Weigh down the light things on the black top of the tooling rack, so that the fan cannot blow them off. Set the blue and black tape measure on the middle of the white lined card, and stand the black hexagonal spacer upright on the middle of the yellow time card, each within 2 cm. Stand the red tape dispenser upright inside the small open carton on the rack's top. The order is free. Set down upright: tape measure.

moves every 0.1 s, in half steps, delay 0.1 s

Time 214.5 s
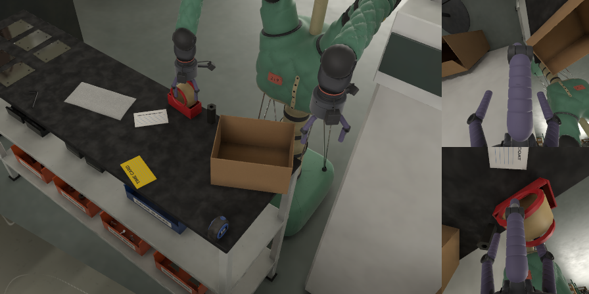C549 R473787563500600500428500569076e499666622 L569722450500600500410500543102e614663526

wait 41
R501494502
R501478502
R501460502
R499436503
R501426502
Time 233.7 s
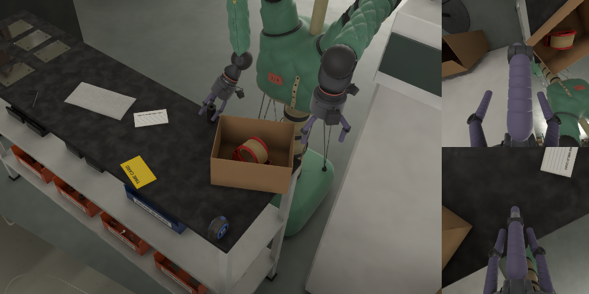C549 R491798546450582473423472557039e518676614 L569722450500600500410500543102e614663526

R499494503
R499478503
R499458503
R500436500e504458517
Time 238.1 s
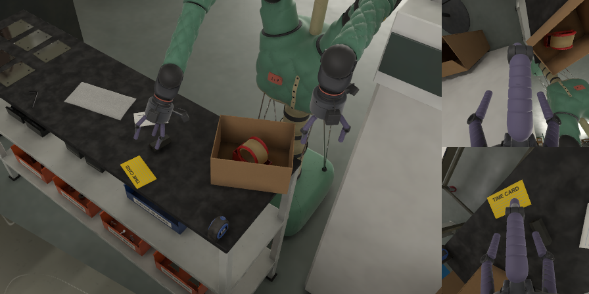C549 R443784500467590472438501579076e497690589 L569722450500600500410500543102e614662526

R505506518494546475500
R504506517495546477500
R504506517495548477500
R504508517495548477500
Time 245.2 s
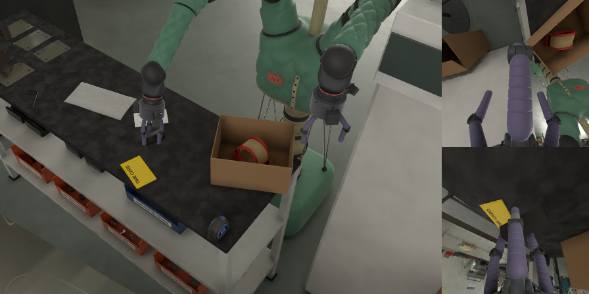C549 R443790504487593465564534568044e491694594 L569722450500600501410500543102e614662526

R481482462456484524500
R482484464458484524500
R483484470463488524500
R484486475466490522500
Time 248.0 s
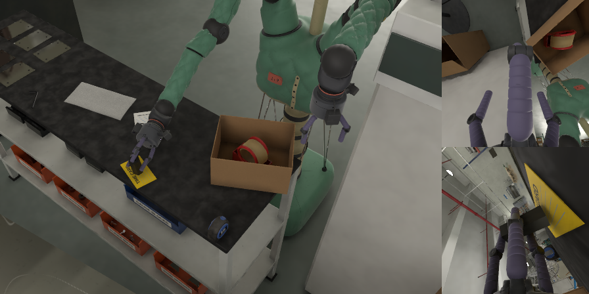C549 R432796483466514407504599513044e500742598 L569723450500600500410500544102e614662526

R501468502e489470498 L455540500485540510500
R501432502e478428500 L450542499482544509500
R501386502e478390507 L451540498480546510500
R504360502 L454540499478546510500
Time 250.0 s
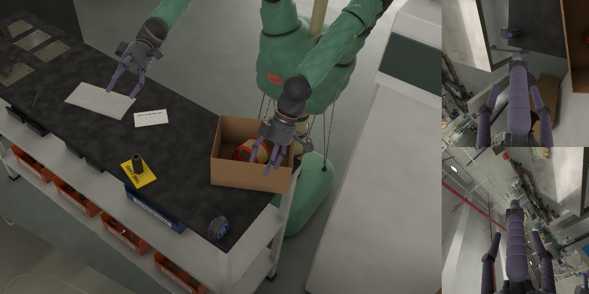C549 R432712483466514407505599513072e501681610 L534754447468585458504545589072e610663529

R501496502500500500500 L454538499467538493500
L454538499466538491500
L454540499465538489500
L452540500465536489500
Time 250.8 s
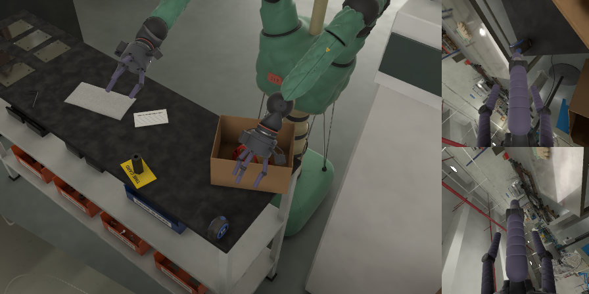C549 R432712483466514407505599513072e501681610 L519768446458572445540570560072e602674527

hold
hold
hold
hold
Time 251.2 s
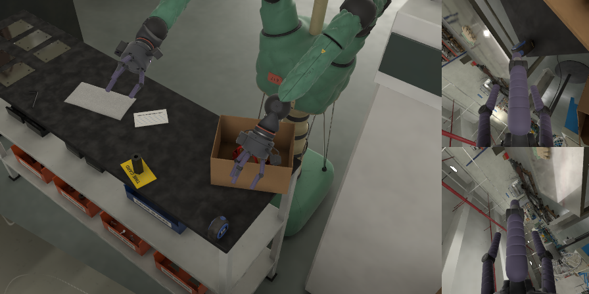C549 R432711483466514407505599513072e501681610 L518769446456570443542572555072e601677528

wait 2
L494512487
L483530473
L468554454
L457572440
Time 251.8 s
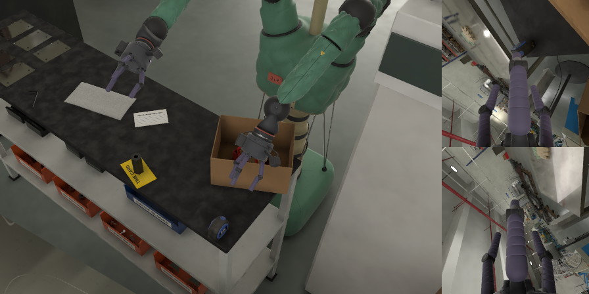C549 R432711484466514407505599513072e501681610 L516772443456570443542572555072e598681525

L450582432
L446586430
L447584432
L452578436
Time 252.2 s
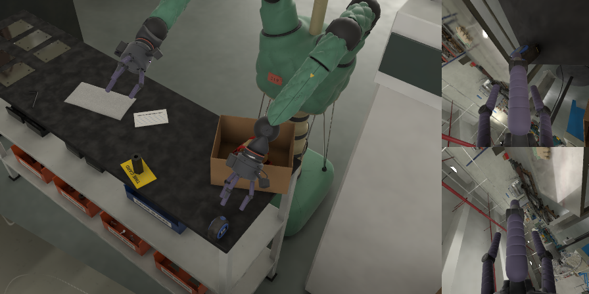C549 R431712483466514407505599513072e501681611 L508785432457570444543571556072e588696517

L457568444
L464556452
R504496502 L470544464
L478532473
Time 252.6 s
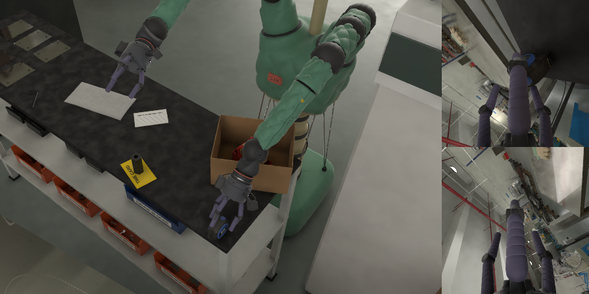C549 R431711483466514407505599513072e501681611 L501796423457570444543571556072e581713513

L486518485
hold
hold
L502496503498500501460
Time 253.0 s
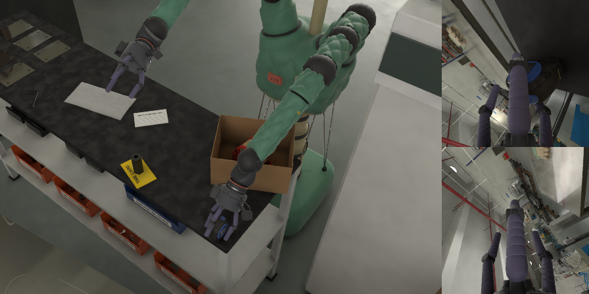C549 R432711483466514407505599513072e501681611 L498800420456570443543571556072e579719514

L503498505500500500460
L503498505500500500460
hold
L503496505500500500460
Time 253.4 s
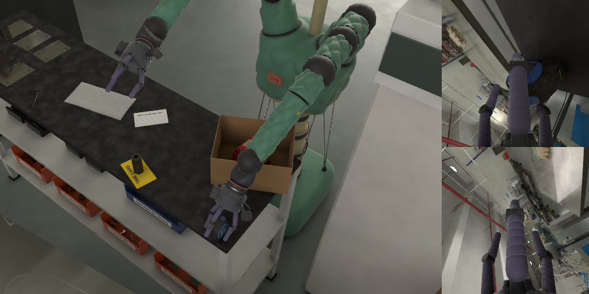C549 R432711483466514407505599513072e501681611 L498800420456570443542572555066e579720514

L503496505500500500460
L503494505500500500462
hold
hold
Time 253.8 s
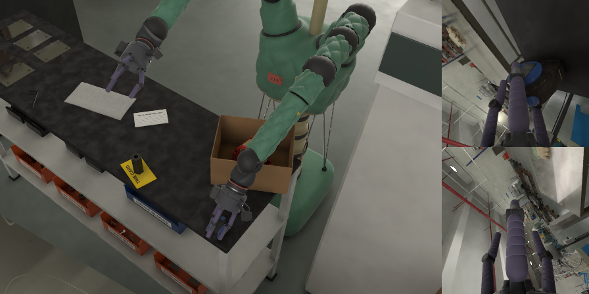C549 R432711483466514407505599513072e501681611 L498800420456570443543571555038e579720514

hold
hold
hold
hold
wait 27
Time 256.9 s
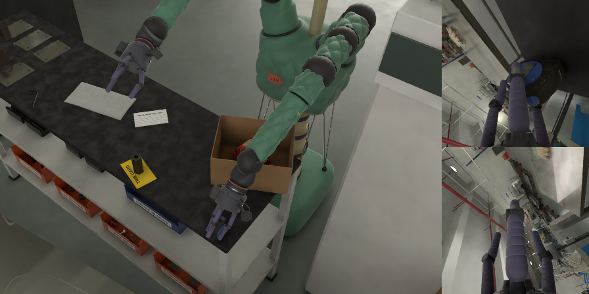C549 R432711483466514407505599513072e501681611 L498800420456570443543572555038e579720514

hold
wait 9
L503492505
L503478505
L503458505
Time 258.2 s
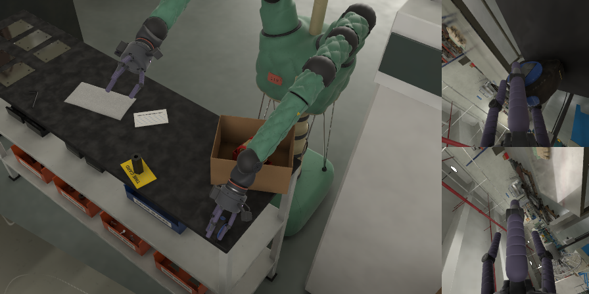C549 R432711483466514407505599513072e501681611 L498800420456570443543571555038e579720514

L503436505
L504426507
L504440507
hold
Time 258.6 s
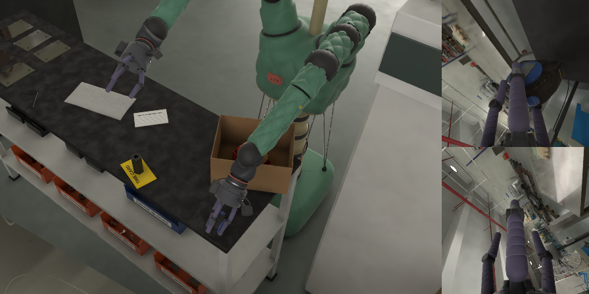C549 R432711483466514407505599513072e501681611 L498791420456570443542572555038e580714514

L504484507500500500500
hold
hold
hold
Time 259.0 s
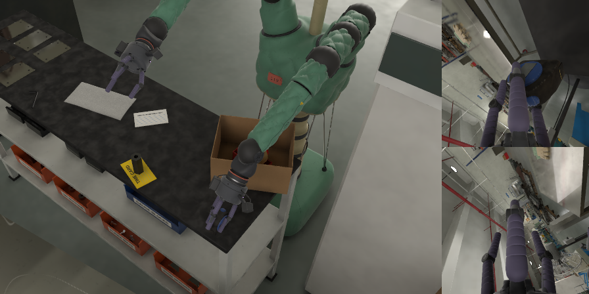C549 R432711483466514407505599513072e501681611 L498789420456570443543572555038e580711514

hold
hold
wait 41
R480496520500504500500 L500466512
R456496540500508500500 L493438523
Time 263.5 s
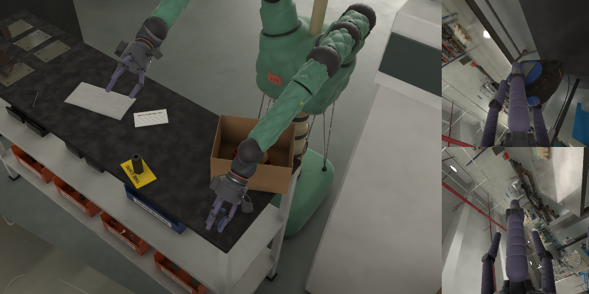C549 R432711483466514407505599513072e501681611 L498789420456570443543572555038e580711514

R428496562500514500500 L478416552
R413496579500516500500 L463418583
R405496589500518500500 L448440609
R404496592500518500500 L441464623
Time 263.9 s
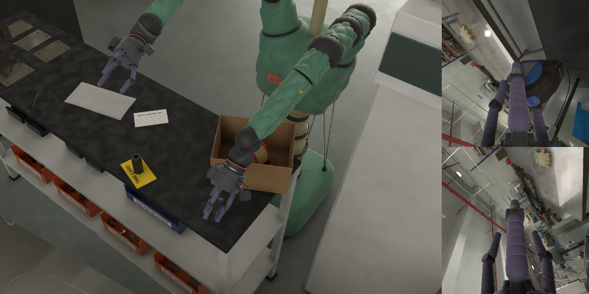C549 R421711492460514410506599513072e498680615 L494778427456570443542572555038e580697518

R411498588500518500500 L436484631
R423496580500516500500 L436496634
R439496568500514500500 L437500635
R453496556500512500500 L439502634
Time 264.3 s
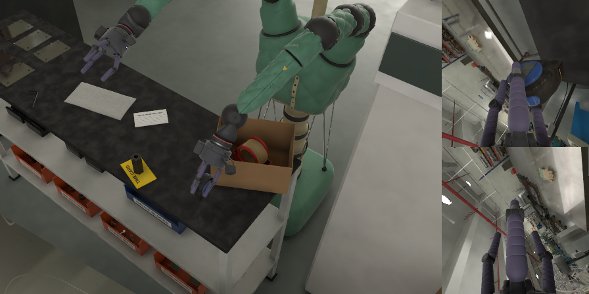C549 R408712504453514413507599512072e496681619 L485775445456570443543572555038e576691524

R472496537 L439504634
L437504632
L437504632
L437504632
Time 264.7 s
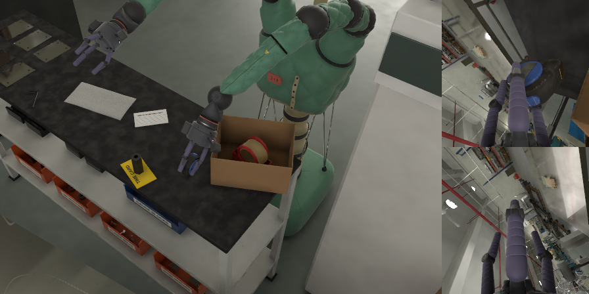C549 R401712511448514415508599512072e495681622 L475776465456570443543572555038e570688533

L437504632
L436504634
L436504634
L437504632
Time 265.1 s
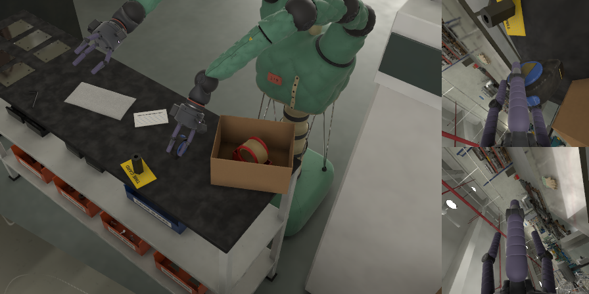C549 R401712511448514416508599512072e495681622 L464778486456570443543572555038e562688543

L437504632
L436504631
L436504631
L436502631
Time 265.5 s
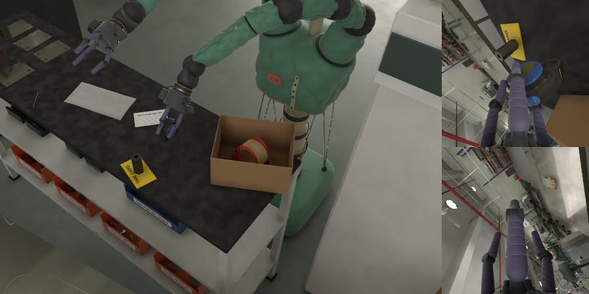C549 R401711511448514416508599512072e495681622 L452779509456570443542572555038e552690557

L437504632
L437510632
L440522626
L446536615
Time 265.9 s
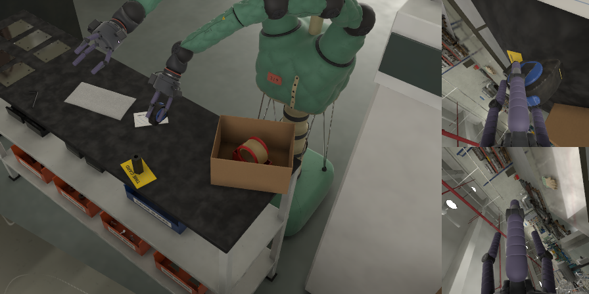C549 R401712511448514416508599512072e495681622 L441781530457570443543572555038e544696570

L458552593
L470564572
L481566545
L492562524
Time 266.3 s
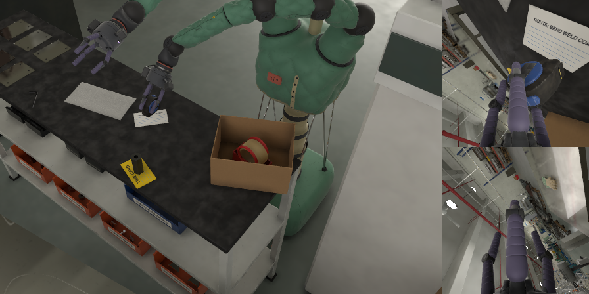C549 R401712512448514416508599512072e495681622 L434790544457570443543572555038e538707579

L499550513
L502536506
L504520502
L506508501
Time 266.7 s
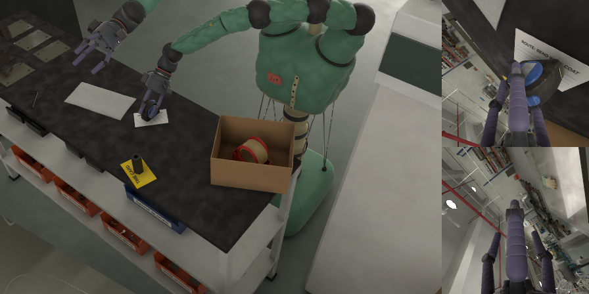C549 R401712511448514416508599512072e495681622 L433798547456570443543572555038e537714580

hold
L506498501
hold
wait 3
R506494498 L507498500
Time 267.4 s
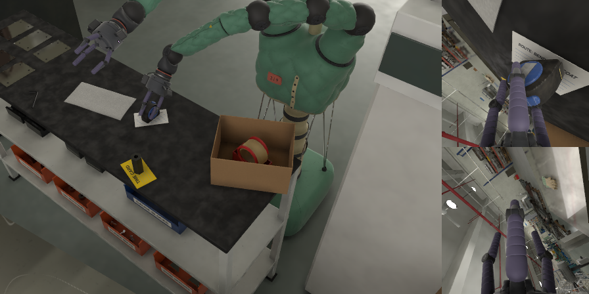C549 R401712511448514416508599512072e495681622 L433799547456570443543572555038e537714580

L509498499
hold
R506496498
hold
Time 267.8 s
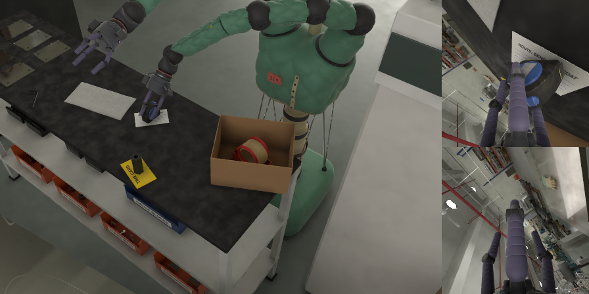C549 R401711511448514416508599512072e495681621 L433799546456570443543572555038e537713580

hold
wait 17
L503496501500500500528
hold
hold
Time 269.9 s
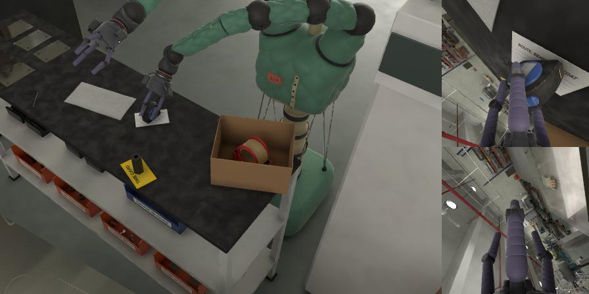C549 R401711511448514416508599512072e495681621 L433799546456570443543572555038e537714580

hold
hold
hold
L504482500
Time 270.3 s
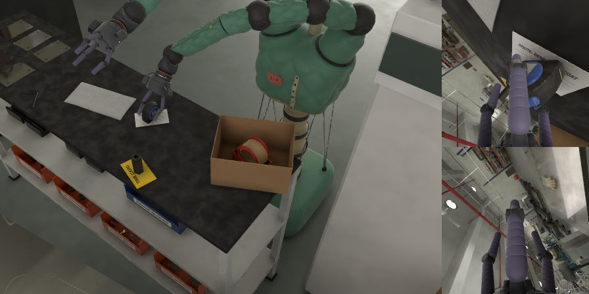C549 R401711511448514416508599512072e495681621 L433799546456570443543572555066e537714580

L504456500
L504424500e502450496
L506396501
L515382505
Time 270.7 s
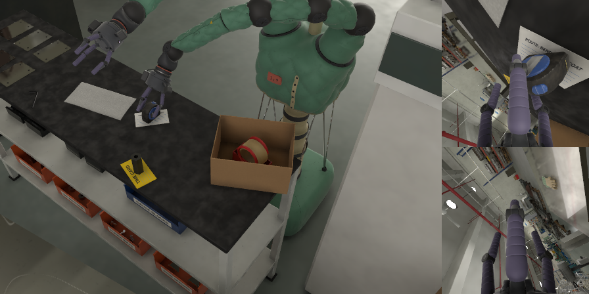C549 R401711511448514416508599512072e495681621 L433791546456570443543572555066e538706580

L529378508
L547392510
L566418515
L572444516
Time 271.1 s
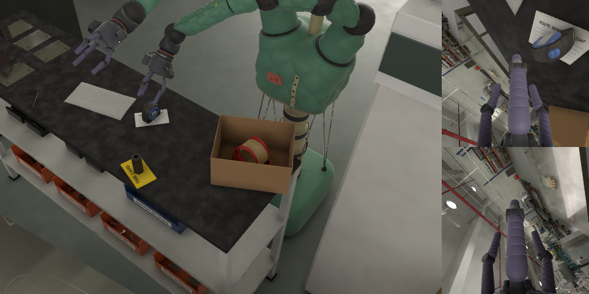C549 R401711511448514416508599512072e495681621 L437775547456570443542572555066e542694579

L569464515
L554476513
hold
hold
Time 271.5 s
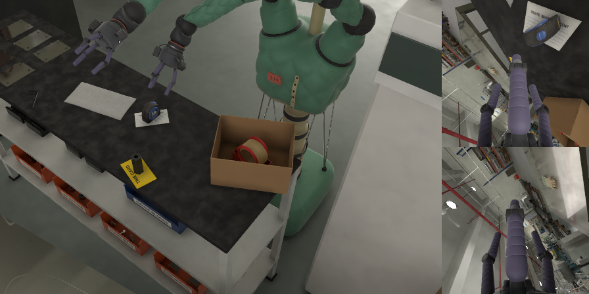C549 R401711511448514416508599512072e495681621 L447769550456570443542572555066e549681579

hold
hold
hold
hold
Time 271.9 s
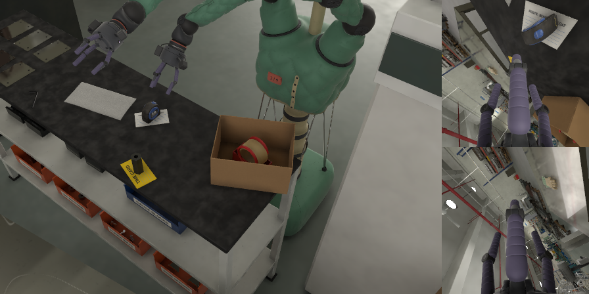C549 R401712511448514416508599512072e495681621 L448769550456570443543572555066e550680579

L504496500
hold
hold
hold
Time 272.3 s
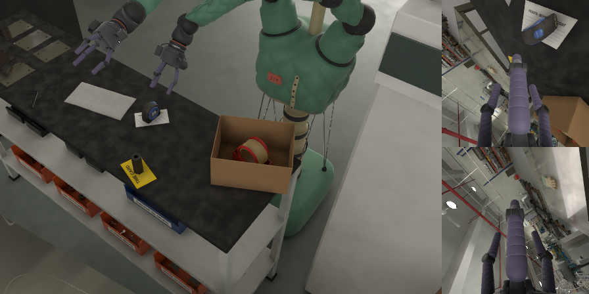C549 R401711511448514416508599512072e495681621 L448769550456570443543572555066e550680579

hold
hold
hold
hold
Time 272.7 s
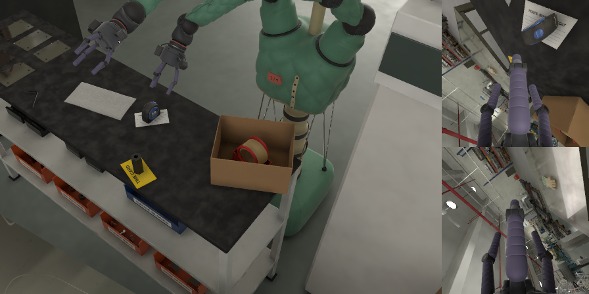C549 R401711511448514416508599512072e495681621 L448769550456570443543572555066e550680579

done
